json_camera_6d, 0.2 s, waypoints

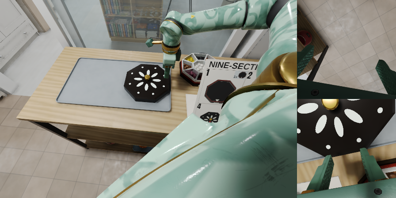R 85 -130 610, 1 53 85, 10 -84 53, 48. L -458 331 300, 0 53 85, -76 55 -34, 110. Base. Camera 550, 0 -53 -85
{"right": {"position": [0.085, -0.130, 0.610], "rotation": [-0.995, -0.080, 0.056, 0.098, -0.845, 0.526], "gripper": 0.048}, "left": {"position": [-0.458, 0.331, 0.300], "rotation": [0.650, 0.646, -0.401, -0.760, 0.551, -0.344], "gripper": 0.110}, "base": [0.000, 0.000, 0.000]}

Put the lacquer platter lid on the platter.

{"right": {"position": [0.033, -0.130, 0.613], "rotation": [-0.996, -0.081, 0.049, 0.094, -0.845, 0.526], "gripper": 0.048}, "left": {"position": [-0.458, 0.331, 0.300], "rotation": [0.650, 0.646, -0.401, -0.760, 0.552, -0.343], "gripper": 0.110}, "base": [0.000, 0.000, 0.000]}
